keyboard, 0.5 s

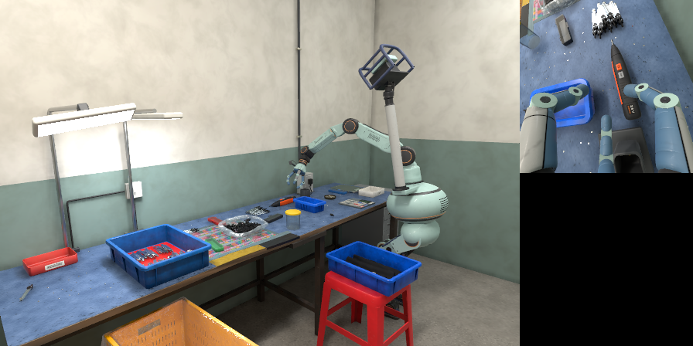R 216 486 2208, -42 77 -48, -4 51 86, 59, tips 0 -37 147, 32 19 146, -32 19 147. Base. Camera 622, 0 18 98, 100 3 0

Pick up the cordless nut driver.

> a62 f49 s22 k25 e25 l8
